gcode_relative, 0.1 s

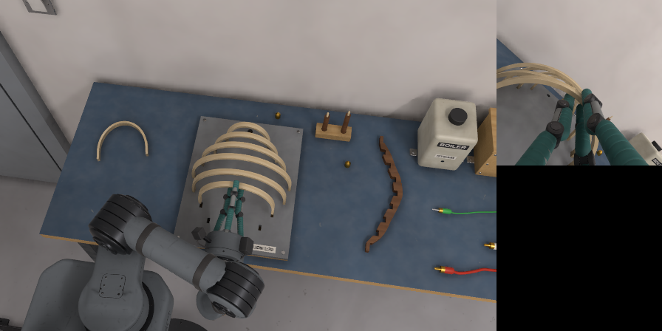R 428 -196 177, 100 0 2, -2 -3 100, 14. Base. Camera -140 -319 1400, 46 7 -88, 15 -99 0

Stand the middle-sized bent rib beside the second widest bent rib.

G91 G1 X0.1 Y0.9 Z-4.1 A-0.1 B-0.1 C0.2 S0.0
